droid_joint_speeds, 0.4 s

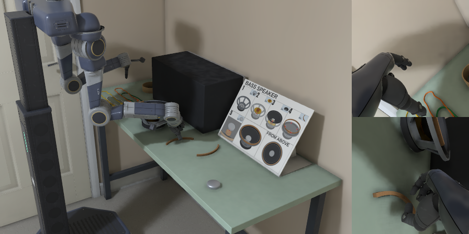R joints -21 9 47 77 36 -73 -118, 477 -220 12, 40 -10 -91, 25 97 0, 9, tips 17 30 106, 18 64 108, 7 43 74, -10 40 66, -22 39 60. L joints 6 10 -5 90 -63 -74 73, 491 403 169, 18 48 -86, -30 -80 -51, 94, tips 15 8 124, 24 -101 125, 6 -101 125, -10 -40 66, -22 -39 59. Torso joints 699. Base. Camera -397 -1645 930, 46 77 -44, 86 -52 0

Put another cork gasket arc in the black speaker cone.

[0.02, 0.00, 0.00, -0.10, 0.02, 0.07, -0.07, 0.91, 0.000, 0.000, 0.000, 0.000, 0.000, 0.000, 0.000, 0.000, 0.000, 0.000, 0.000, 0.000, 0.000, 0.000, 0.000, 0.00, 0.00, 0.00, 0.00, 0.00, 0.00, 0.00, 0.03, 0.000, 0.000, 0.000, 0.000, 0.000, 0.000, 0.000, 0.000, 0.000, 0.000, 0.000, 0.000, 0.000, 0.000, 0.000, 0.000, 0.000, 0.000, 0.000]
